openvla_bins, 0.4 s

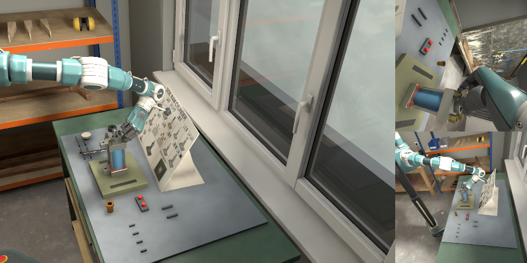R -289 28 1578, -70 64 32, 13 55 -83, 0, tips 14 36 124, 17 57 125, 6 44 64, -10 41 57, -22 41 51. Base. Camera 1920, 6 -83 -56

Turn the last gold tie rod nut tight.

128 128 127 126 176 160 0 128 128 128 128 128 128 128 128 128 128 129 127 128 129 127 128 128 128
